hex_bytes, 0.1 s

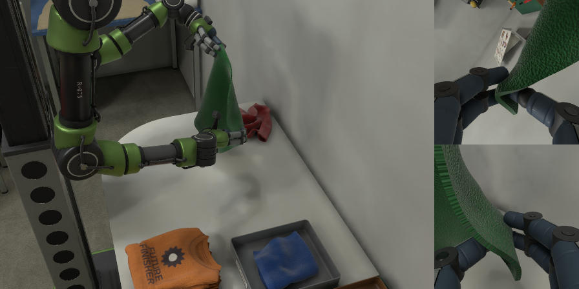R 76 936 1146, 71 32 62, 70 -27 -66, 0, tips 0 -6 142, 12 6 144, -12 5 145. L 4 720 1274, 41 16 -90, 74 52 43, 0, tips 0 5 141, 12 -7 144, -12 -6 144. Base. Camera 1152, 0 65 76, 100 0 0

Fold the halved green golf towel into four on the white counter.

7F68937BB8147B1763FFF80080080080080080080080080080F82D80E7DC818814FFF800800800800800800800800800800800800
